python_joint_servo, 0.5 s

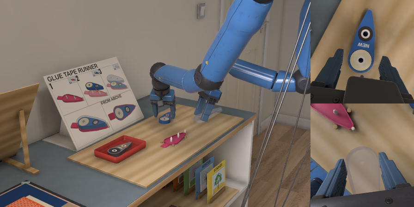R joints -18 -7 112 11 -89 144, 417 -64 77, 20 27 -94, 81 -58 0, 57. L joints -22 29 59 16 -72 -49, 595 -57 45, 14 -34 -93, -93 -37 0, 66. Torso joints 741. Base. Camera -372 1264 640, 58 -75 -32, -79 -61 -1
right.servo_j([-0.306, -0.128, 1.962, 0.198, -1.556, 2.519])
right.gripper.move(0.057)
left.servo_j([-0.384, 0.498, 1.025, 0.285, -1.265, -0.859])
left.gripper.move(0.066)
torso.move(0.741)
base.move(0.000, 0.000, 0.000)

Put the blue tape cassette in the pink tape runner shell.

right.gripper.move(0.047)
left.servo_j([-0.386, 0.514, 0.954, 0.290, -1.209, -0.872])
left.gripper.move(0.026)
